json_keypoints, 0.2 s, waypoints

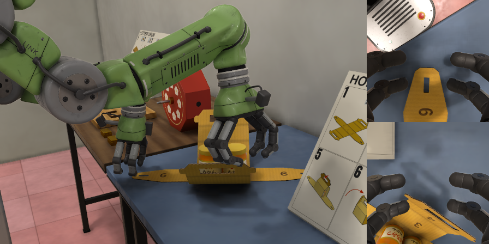R 361 -246 117, 0 -20 -98, -100 -1 0, 47, tips 18 -32 131, 18 31 131, -18 31 131, -18 -31 131. L 252 90 16, -13 11 -99, 62 79 0, 47, tips 18 32 131, 18 -32 131, -18 -32 130, -18 32 131. Base. Camera -110 -845 439, 47 83 -29, 86 -51 -8
{"right": {"points": [360.5, -221.9, 234.2, 394.1, -246.1, 116.6, 327.0, -246.9, 116.8], "thumb": [18.3, -31.8, 130.7], "index": [18.4, 31.2, 130.8], "middle": [-18.4, 31.2, 131.0], "ring": [-18.4, -31.3, 130.7]}, "left": {"points": [267.5, 77.6, 134.4, 272.5, 116.7, 16.2, 230.7, 63.8, 16.1], "thumb": [18.0, 31.9, 130.6], "index": [18.4, -31.6, 130.5], "middle": [-18.4, -31.8, 130.3], "ring": [-18.4, 31.8, 130.6]}, "base": [0.0, 0.0, 0.000]}

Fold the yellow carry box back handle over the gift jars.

{"right": {"points": [360.8, -222.3, 233.9, 394.2, -246.3, 116.3, 327.3, -247.1, 116.5], "thumb": [18.3, -32.1, 130.9], "index": [18.4, 32.0, 130.7], "middle": [-18.4, 31.4, 131.0]}, "left": {"points": [273.2, 70.8, 123.3, 275.1, 112.4, 5.9, 233.0, 60.0, 5.9], "thumb": [18.0, 31.7, 130.6], "index": [18.4, -31.7, 130.5], "middle": [-18.4, -32.5, 130.5], "ring": [-18.4, 31.7, 130.8]}, "base": [0.1, 0.0, 0.000]}
